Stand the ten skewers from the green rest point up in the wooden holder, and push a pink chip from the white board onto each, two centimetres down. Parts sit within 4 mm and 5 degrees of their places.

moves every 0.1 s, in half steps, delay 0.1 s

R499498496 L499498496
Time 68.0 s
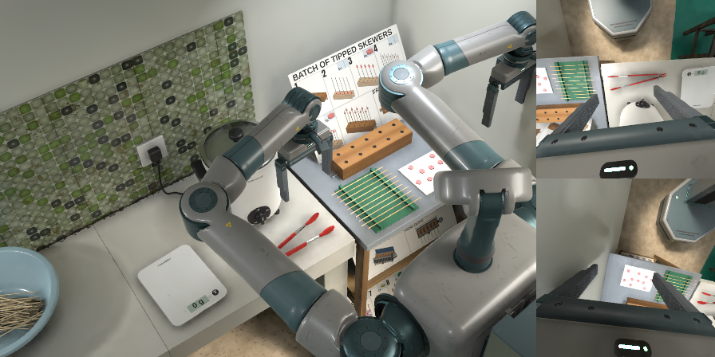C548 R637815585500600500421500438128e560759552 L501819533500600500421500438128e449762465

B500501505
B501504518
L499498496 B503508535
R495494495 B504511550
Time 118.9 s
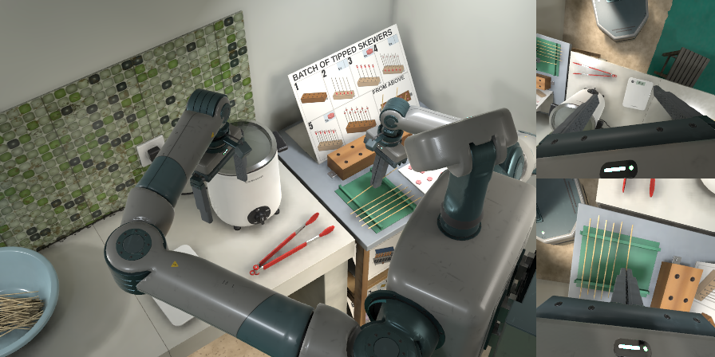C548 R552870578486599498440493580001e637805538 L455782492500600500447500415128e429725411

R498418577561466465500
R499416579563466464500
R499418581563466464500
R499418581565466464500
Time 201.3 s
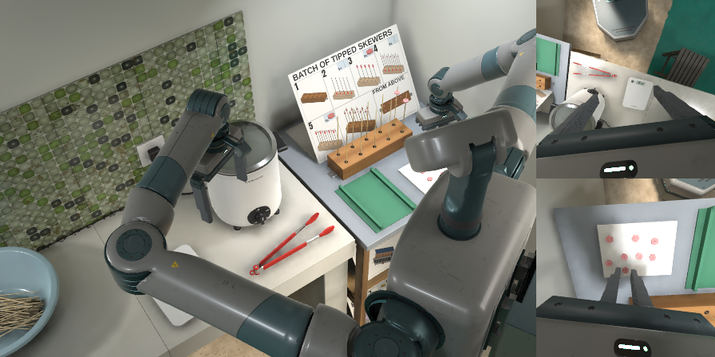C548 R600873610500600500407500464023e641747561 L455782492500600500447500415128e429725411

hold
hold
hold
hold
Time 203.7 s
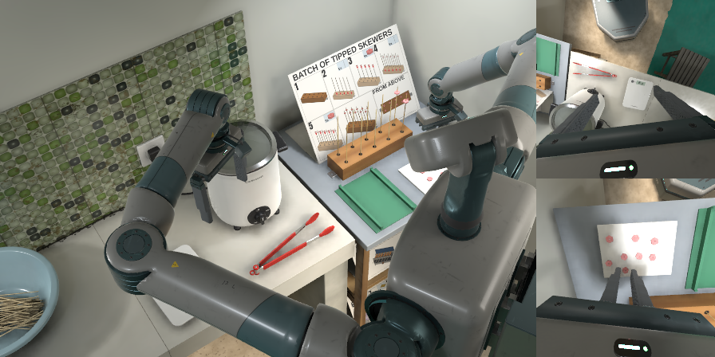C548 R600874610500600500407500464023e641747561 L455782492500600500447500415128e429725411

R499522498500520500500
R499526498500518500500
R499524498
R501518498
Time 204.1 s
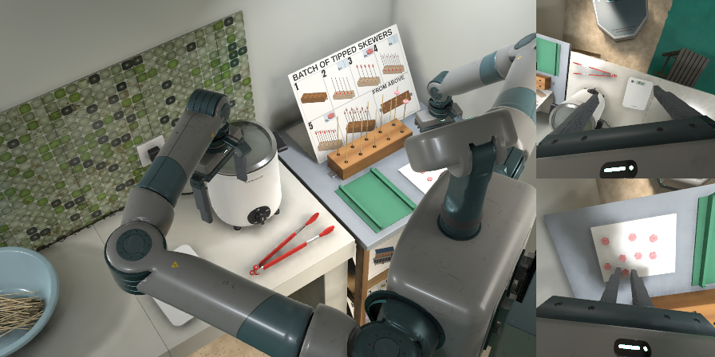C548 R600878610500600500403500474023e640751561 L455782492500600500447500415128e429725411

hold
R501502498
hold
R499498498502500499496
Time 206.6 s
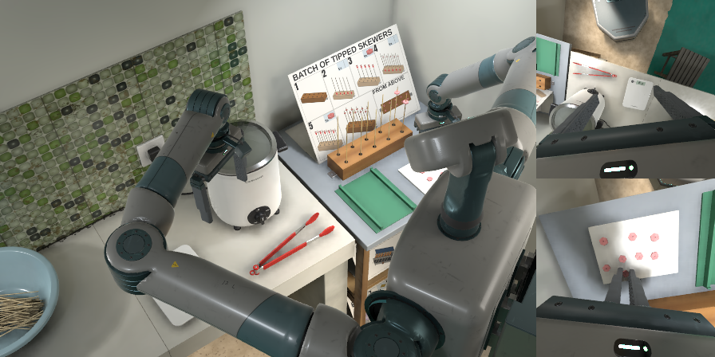C548 R600880610500600500403500475014e639753561 L455782492500600500447500415128e429725411

hold
hold
hold
hold
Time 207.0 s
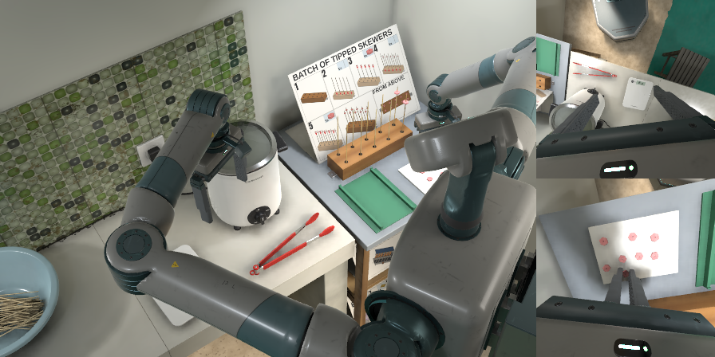C548 R600880610500600500403500475014e639753561 L455782492500600500447500415128e429725411

hold
hold
hold
hold
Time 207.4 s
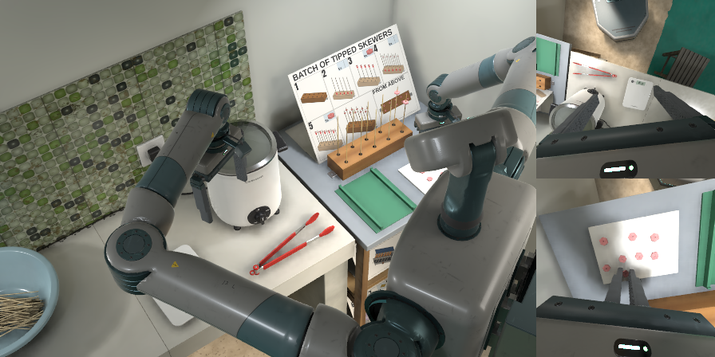C548 R600880610500600500403500475014e639753561 L455782492500600500447500415128e429725411

hold
hold
R501490498
R499480498
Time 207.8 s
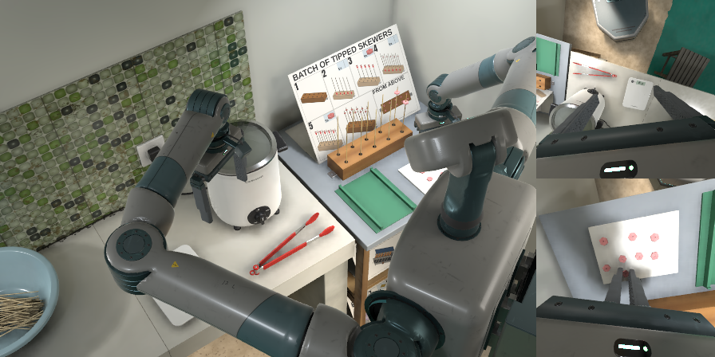C548 R600880610500600500403500475014e639753561 L455782492500600500447500415128e429725411

R494460500501498502500
R484438502501494504500
R475412507502492506500
R465390508501490504500
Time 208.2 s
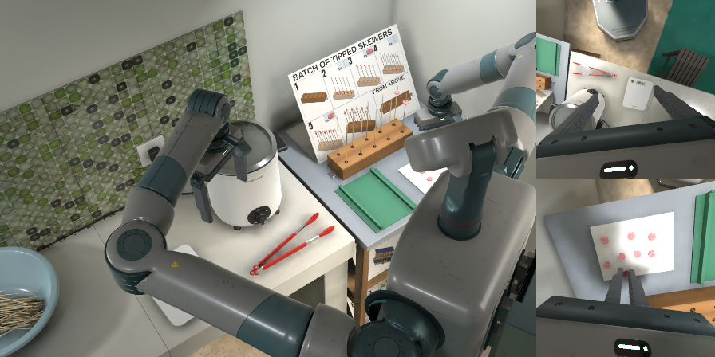C548 R599874611499600500403499474014e640749561 L455782492500600500447500415128e429725411

R460372507501488502500
R456362506499488498500
R456356506497488497500
R454358506497488497500
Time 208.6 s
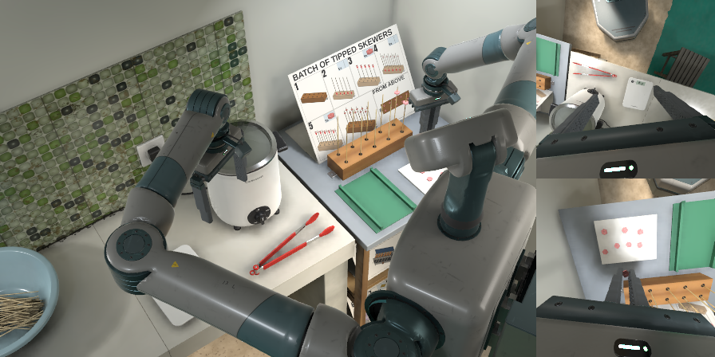C548 R593854612498600501405498468014e642737561 L455782492500600500447500415128e429725411

R449362512499488498500
R443372520502488499500
R430394534502486501500
R420424547502486501500
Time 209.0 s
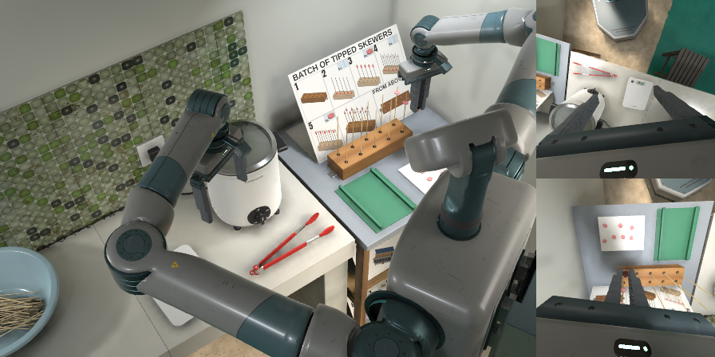C548 R584830615499600501408500461014e643732560 L455782492500600500447500415128e429725411

R412464564500488500500e417642537
R411500570500490500500
R418524564499492498500
R433534552501494496500
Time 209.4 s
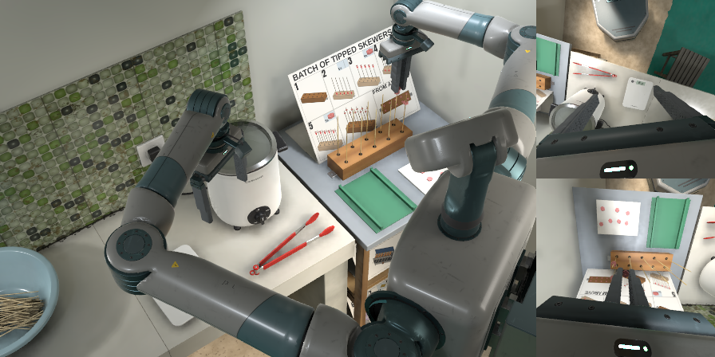C548 R570821625498600500411498454014e632751565 L455782492500600500447500415128e429725411

R457528533
R478520517501498498500
R493512504
hold
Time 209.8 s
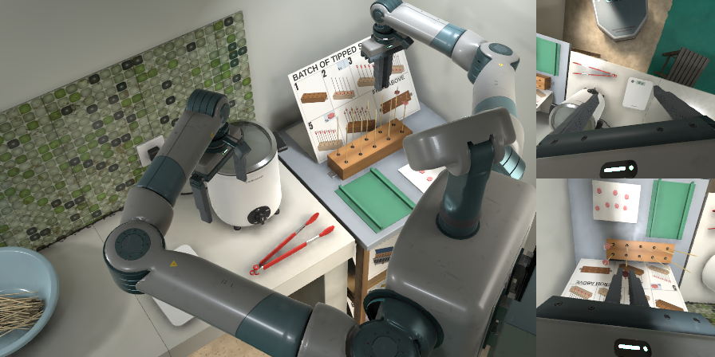C548 R560826633500600500412500452014e618762568 L455782492500600500447500415128e429725411

hold
hold
hold
hold
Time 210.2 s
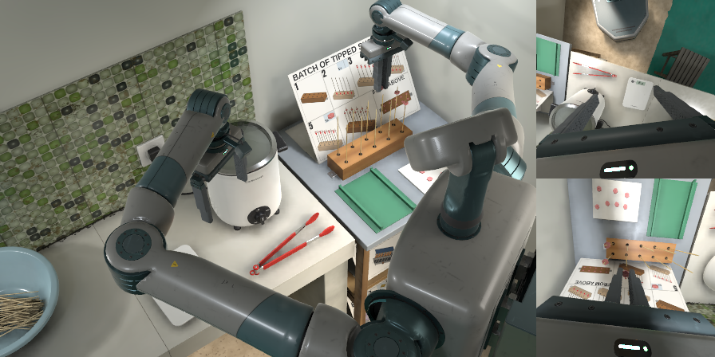C548 R560827633500600500413500451014e617763568 L455782492500600500447500415128e429725411

R499496496
hold
hold
R504498493
R509500487
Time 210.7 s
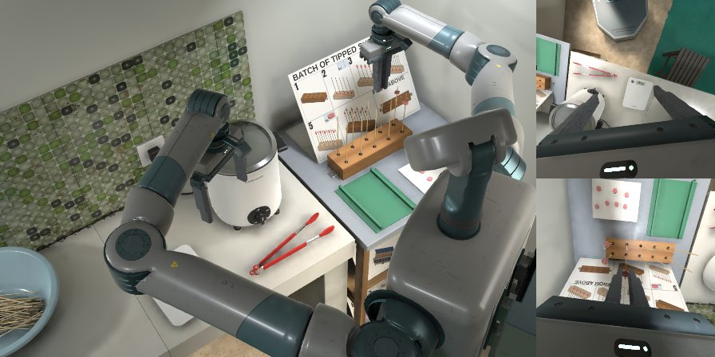C548 R560827633500600500413500451014e617763569 L455782492500600500447500415128e429725411

R514502482
R515504479
R512504482
R505506488
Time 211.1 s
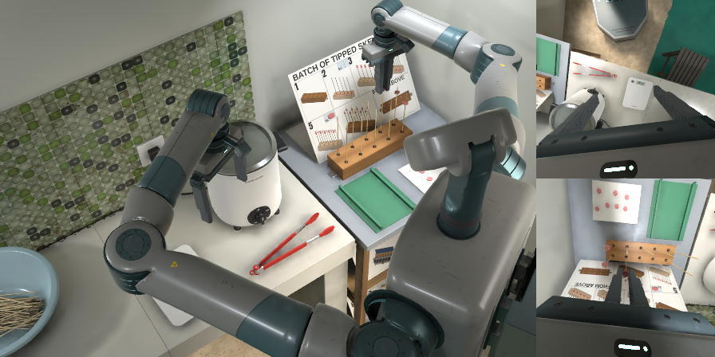C548 R562828631500600500413500451014e620762568 L455782492500600500447500415128e429725411

R502506493
R501506496
R501504498
R501502498
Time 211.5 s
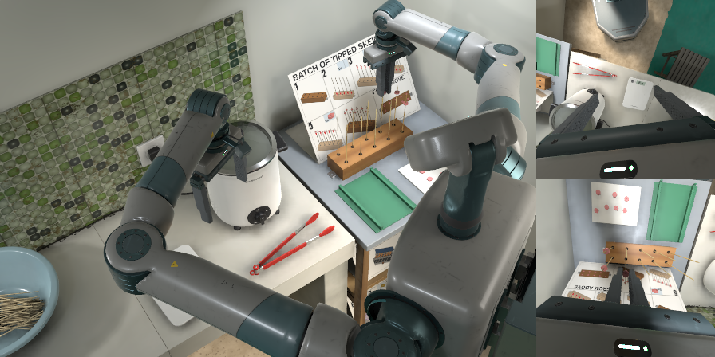C548 R562829630500600500413500451014e622762567 L455782492500600500447500415128e429725411

hold
hold
hold
hold
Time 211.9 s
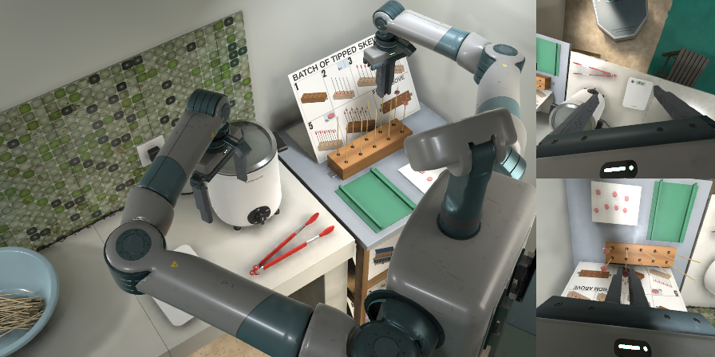C548 R562830630500600500413500451014e621762567 L455782492500600500447500415128e429725411

hold
R499500498
R498504499
R496506499
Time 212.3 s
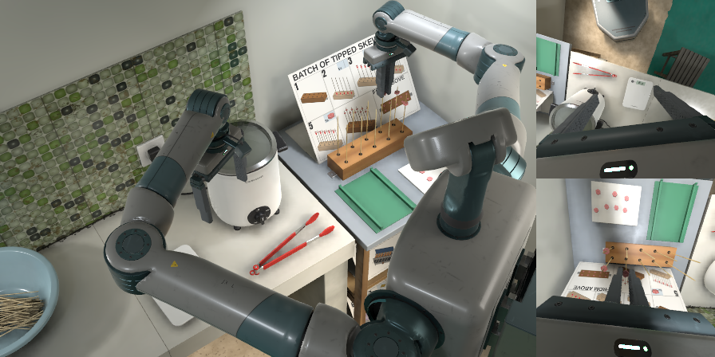C548 R562830630500600500413500451014e621762567 L455782492500600500447500415128e429725411

R498504499
R502502493
R505498488
R505498488
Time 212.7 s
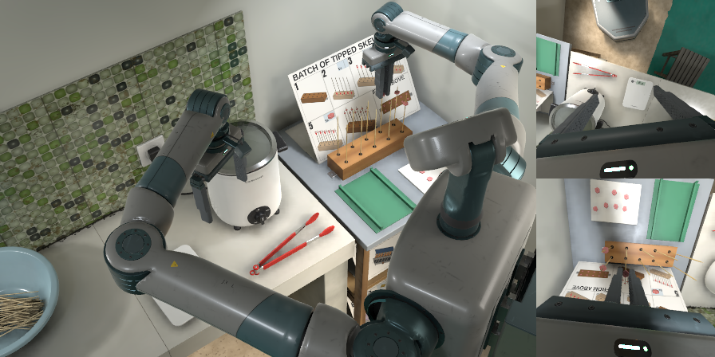C548 R562831630500600500413500451014e621763567 L455782492500600500447500415128e429725411

R502498493500500500510
R501498496500500500509
hold
hold
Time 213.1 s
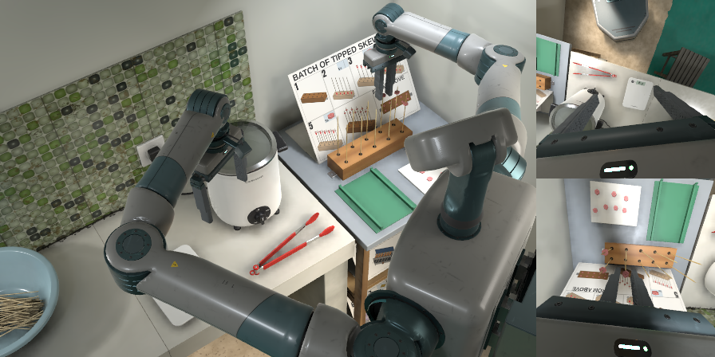C548 R562831629500600500413500451024e622762567 L455782492500600500447500415128e429725411

hold
R501490498
R501484498
R501480498
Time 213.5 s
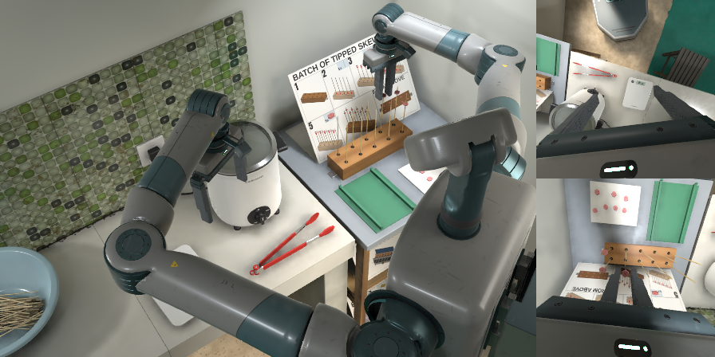C548 R562831629500600500413500451023e622762567 L455782492500600500447500415128e429725411

R501480498
R501484498
hold
hold
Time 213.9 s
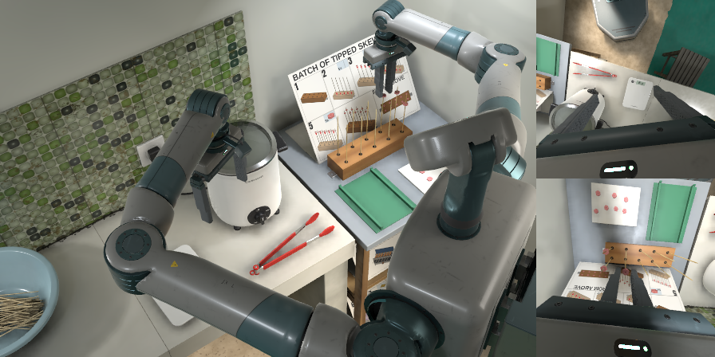C548 R562829629500600500413500451023e622761567 L455782492500600500447500415128e429725411

hold
R501498496
hold
hold
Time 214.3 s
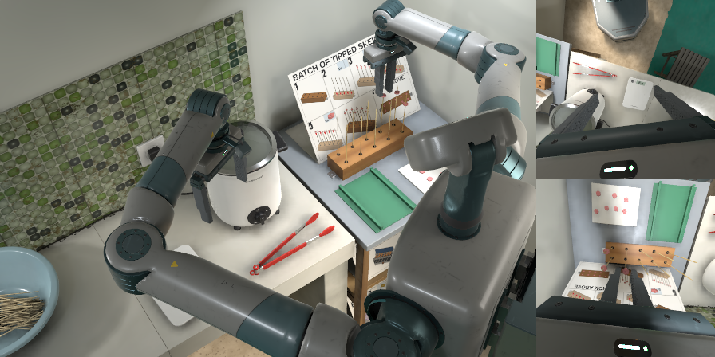C548 R562828629500600500413500451023e622761567 L455782492500600500447500415128e429725411

hold
R501496498500500500488
hold
hold
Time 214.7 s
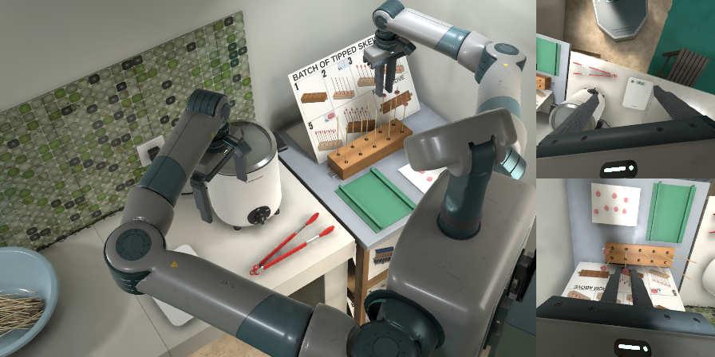C548 R562828629500600500413500451019e622761567 L455782492500600500447500415128e429725411

hold
R501500496
R501504496
R501510496
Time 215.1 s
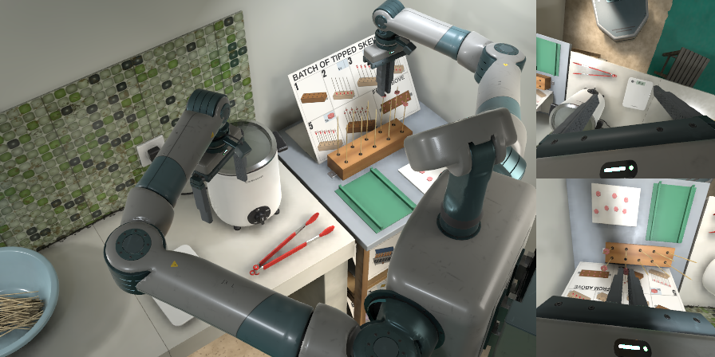C548 R562828629500600500413500451011e622761567 L455782492500600500447500415128e429725411

R501516496
R501518498
R499518498
R499520498
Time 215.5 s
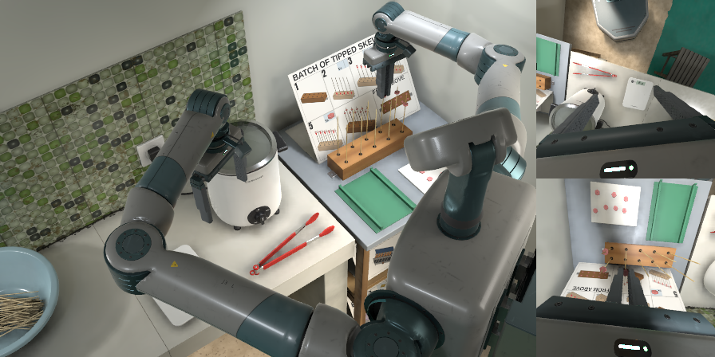C548 R562830629500600500413500451011e622762567 L455782492500600500447500415128e429725411

R499526498
R499530498
R499532498
R501532496
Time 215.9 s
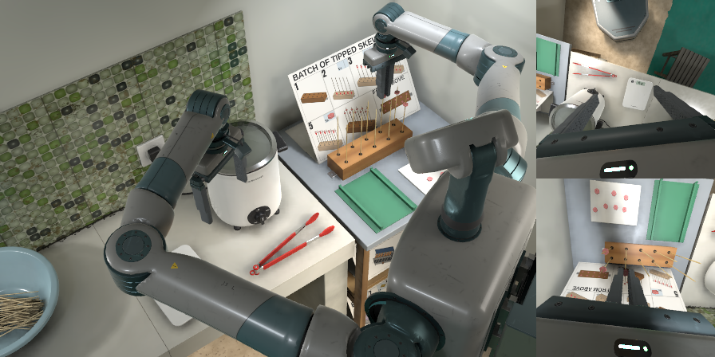C548 R562831629499600501412500452011e621763567 L455782491500600500447500415128e429725411

R501530496
hold
hold
hold
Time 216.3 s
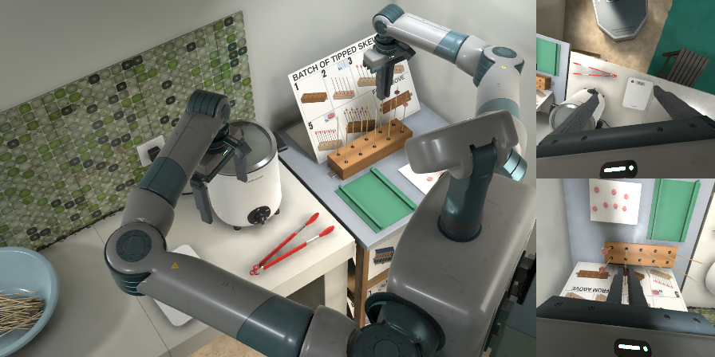C548 R562833630499600501413500452011e621763567 L455782492500600500447500415128e429725412

hold
hold
hold
R500516494
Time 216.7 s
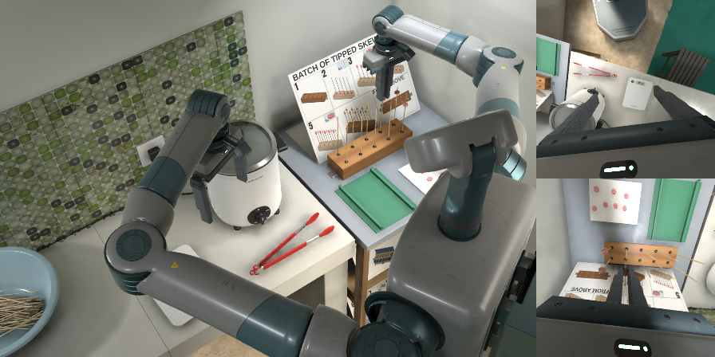C548 R562834630499600500413500451011e621764567 L455782492500600500447500415128e429725412

R500518494
hold
R502516493
hold
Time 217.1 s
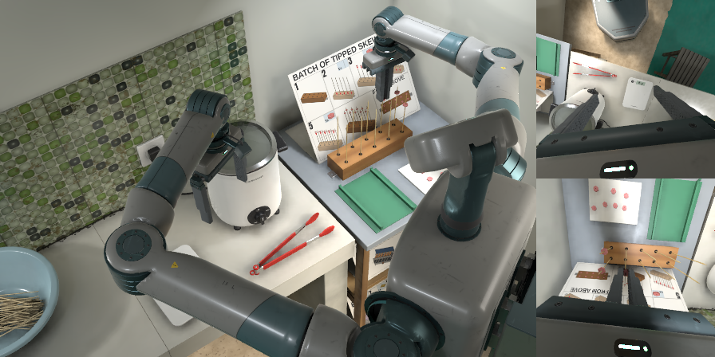C548 R562834630500600500413500451011e621764567 L455782492500600500447500415128e429725411

hold
hold
hold
hold
hold
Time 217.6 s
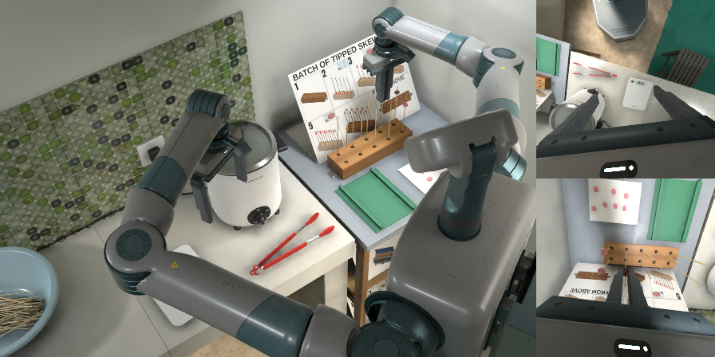C548 R562835629500600500413500451011e621764567 L455782492500600500447500415128e429725411

R501512496
hold
hold
hold
hold
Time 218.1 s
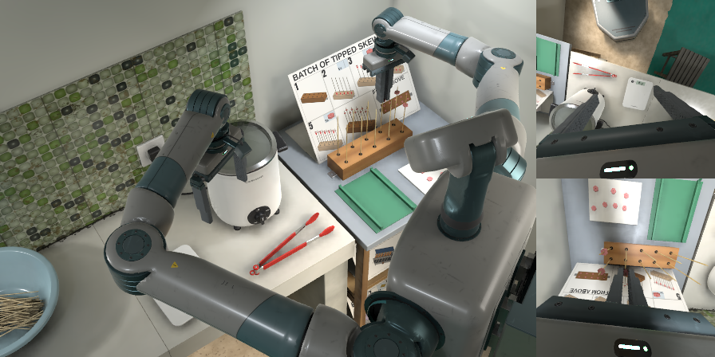C548 R562835630500600500413500451011e621764567 L455782492500600500447500415128e429725411

R501458496
R502414493
R508410485500498500500
R518446468500496500500
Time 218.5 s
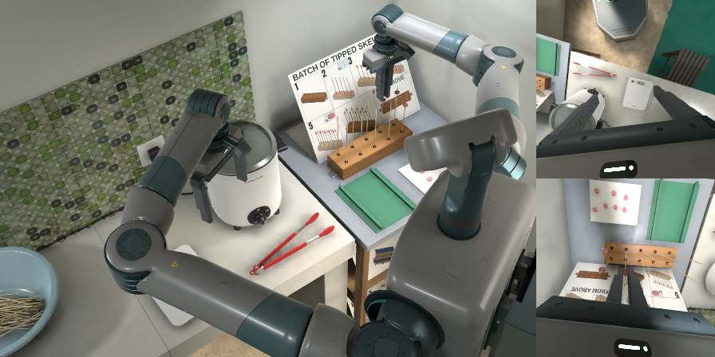C548 R562830630500600500413500451011e621762567 L455782492500600500447500415128e429725411

R533488447501494502500
R547514429501492502500
R557536414501488502500
R565558403500488500512
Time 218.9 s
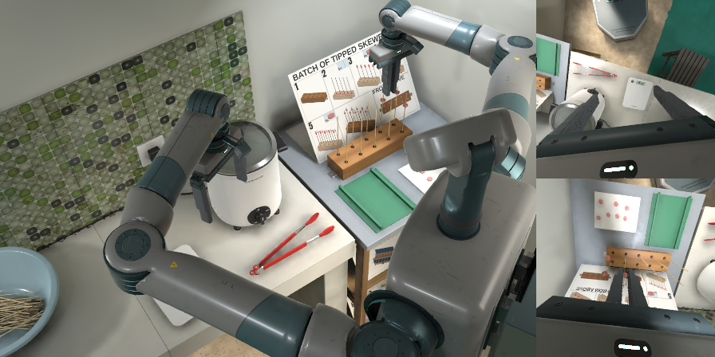C548 R567825623499600501414500449011e631753565 L455782492500600500447500415128e429725411

R565580403498488501500
R562596410498488501500
R559608420498488501500
R558616426498488501500
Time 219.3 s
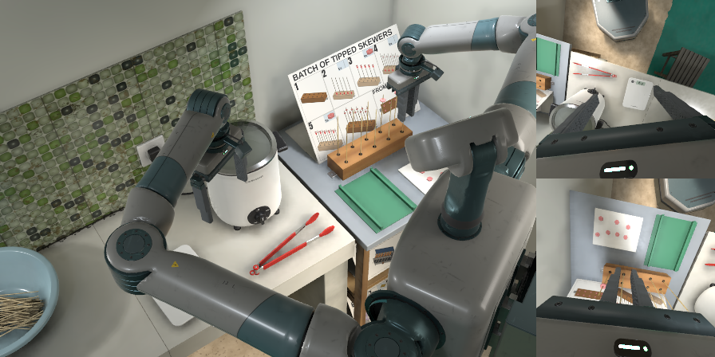C548 R577837607500600501418501442023e641735561 L455782492500600500447500415128e429725411

R557618428498488501500
R558616430498488501500
R551606436500488500500
R544592442500490500500
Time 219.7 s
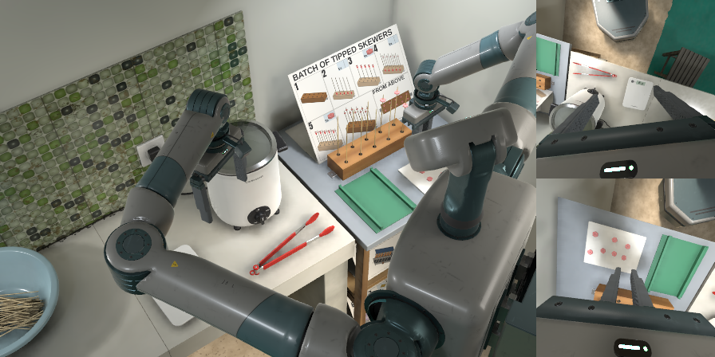C548 R587858595500600500423500436023e642734561 L455782492500600500447500415128e429725411

R533568456500492500500
R524546468
R514524484
R508510490500498500500
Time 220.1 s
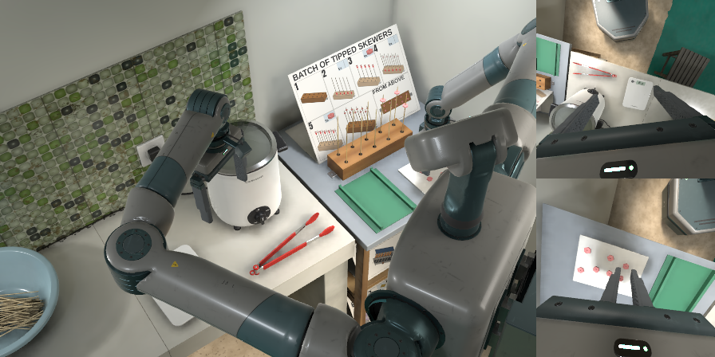C548 R594872587500600500426500433023e642739561 L455782492500600500447500415128e429725411

hold
hold
hold
hold
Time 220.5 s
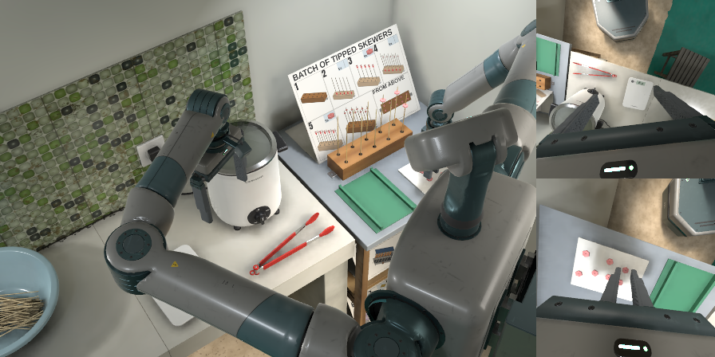C548 R595874586500600500427500432023e642739561 L455782492500600500447500415128e429725411

hold
hold
hold
hold
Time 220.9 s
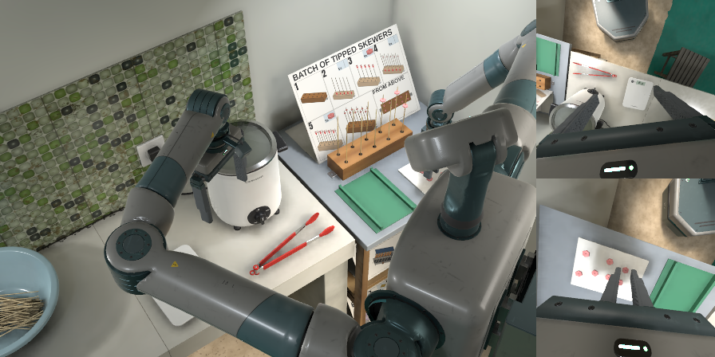C548 R595873586500600500427500432023e642739561 L455782492500600500447500415128e429725411

R499504498500504500500
R499514498500508500500
R499524498500510500500
R499526498
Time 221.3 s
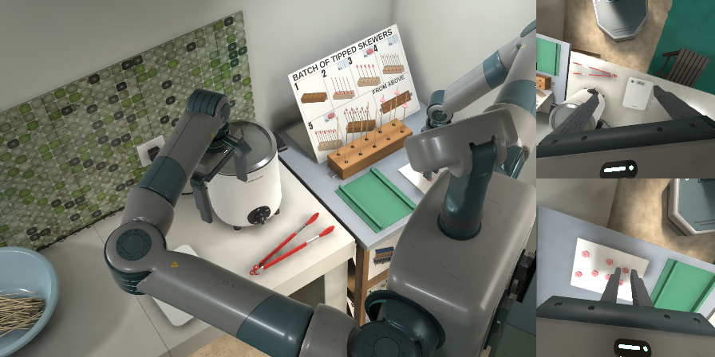C548 R594874586500600500425500433023e642740561 L455782492500600500447500415128e429725411

R500524500502504499500
R499518498
hold
hold
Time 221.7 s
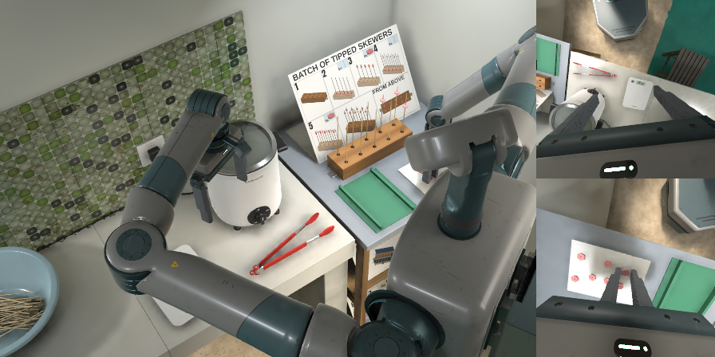C548 R594879586500600500423500436023e642745561 L455782492500600500447500415128e429725411

R501498498
R501498498500500500496
hold
R501498498500500500496
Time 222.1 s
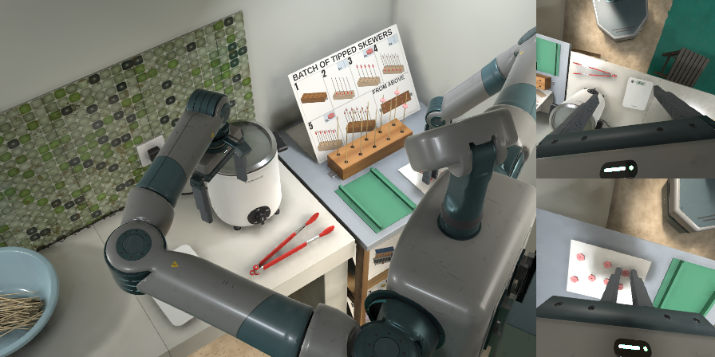C548 R594880586500600500423500436019e642746561 L455782492500600500447500415128e429725411

hold
R499496498500500500496
hold
R499496498500500500496
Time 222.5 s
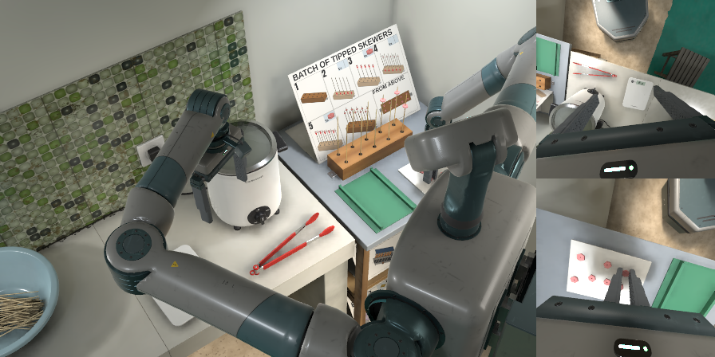C548 R594880586500600500423500436015e642746561 L455782492500600500447500415128e429725411

R501498498500500500505
hold
hold
hold
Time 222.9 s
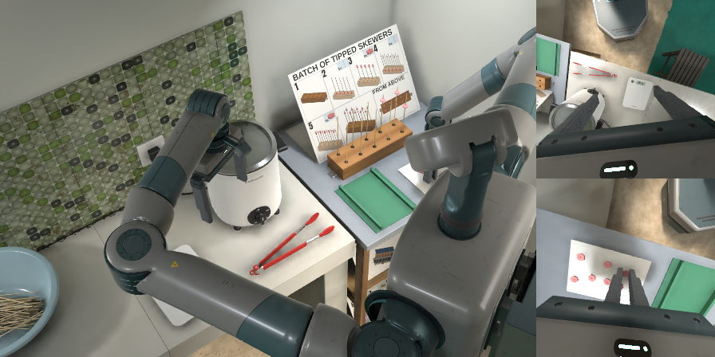C548 R594880586500600500423500436015e642746561 L455782492500600500447500415128e429725411

hold
hold
hold
hold
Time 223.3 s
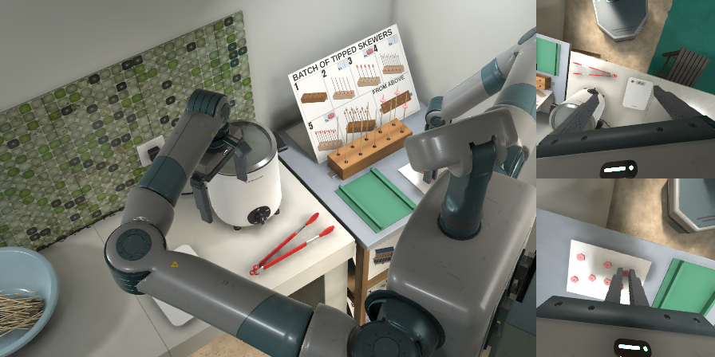C548 R594880586500600500423500436015e642746561 L455782492500600500447500415128e429725411

hold
hold
hold
hold
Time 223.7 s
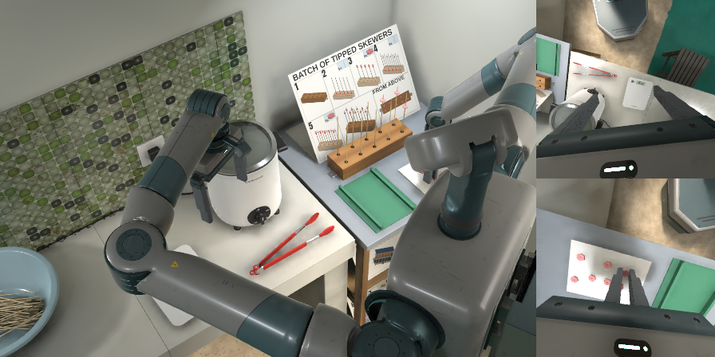C548 R594880586500600500423500436015e642746561 L455782492500600500447500415128e429725411

hold
hold
R499490498
R498482501
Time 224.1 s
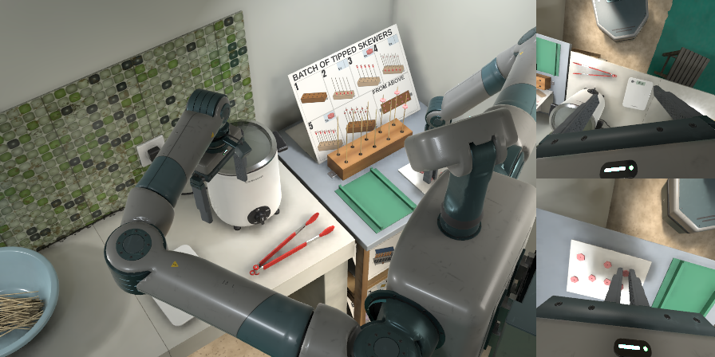C548 R594880586500600500423500436015e642746561 L455782492500600500447500415128e429725411

R493462506500498500500
R487442514500494500500
R477418529500490500500
R468400542500486500500
